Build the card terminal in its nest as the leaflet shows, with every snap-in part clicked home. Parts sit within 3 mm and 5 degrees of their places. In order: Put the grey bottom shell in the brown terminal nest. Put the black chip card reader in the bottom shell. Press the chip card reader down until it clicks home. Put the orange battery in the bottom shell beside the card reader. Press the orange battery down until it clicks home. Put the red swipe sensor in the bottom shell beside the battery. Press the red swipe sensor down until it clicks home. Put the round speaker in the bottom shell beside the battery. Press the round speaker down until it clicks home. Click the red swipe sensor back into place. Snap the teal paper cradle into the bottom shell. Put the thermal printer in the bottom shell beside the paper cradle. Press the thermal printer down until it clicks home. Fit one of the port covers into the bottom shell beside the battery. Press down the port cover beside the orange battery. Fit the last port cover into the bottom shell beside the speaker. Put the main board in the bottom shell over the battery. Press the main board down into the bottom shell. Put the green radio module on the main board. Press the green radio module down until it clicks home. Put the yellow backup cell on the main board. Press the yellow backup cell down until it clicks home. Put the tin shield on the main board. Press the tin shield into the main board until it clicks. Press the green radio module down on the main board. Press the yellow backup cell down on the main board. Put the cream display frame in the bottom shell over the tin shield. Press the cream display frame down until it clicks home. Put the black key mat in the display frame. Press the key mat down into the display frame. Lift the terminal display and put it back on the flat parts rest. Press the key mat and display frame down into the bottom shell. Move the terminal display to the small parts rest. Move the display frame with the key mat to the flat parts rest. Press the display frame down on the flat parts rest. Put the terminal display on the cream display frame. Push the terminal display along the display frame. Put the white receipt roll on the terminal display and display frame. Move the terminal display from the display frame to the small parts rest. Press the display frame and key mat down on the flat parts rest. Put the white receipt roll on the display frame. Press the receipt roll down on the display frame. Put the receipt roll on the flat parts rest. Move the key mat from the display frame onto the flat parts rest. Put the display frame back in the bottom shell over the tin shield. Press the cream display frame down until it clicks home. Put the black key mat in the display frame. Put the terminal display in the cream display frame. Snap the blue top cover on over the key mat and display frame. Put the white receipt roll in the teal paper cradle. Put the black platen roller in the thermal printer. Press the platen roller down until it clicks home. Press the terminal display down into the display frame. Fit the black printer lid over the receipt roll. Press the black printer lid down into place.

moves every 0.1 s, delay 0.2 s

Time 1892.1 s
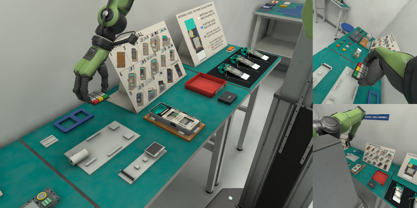C535 R457597404499600497437497422046t515514625i523575625m506576625r490542556e503495459

R501484501e499480497
R501490500
hold
hold
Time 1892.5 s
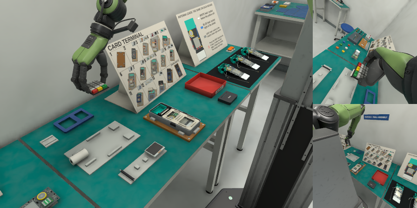C535 R458589404499600499437498423046t515514625i523575625m506576625r490542556e502485459

hold
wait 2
R501500500
R501502502
R502504504
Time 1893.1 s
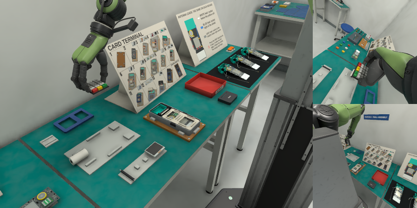C535 R458589404499600499437498423046t515514625i523575625m506576625r490542556e502485458

R503505505
R505507507
R508510510t500512498i500494499m499493498r500501500
R513515514
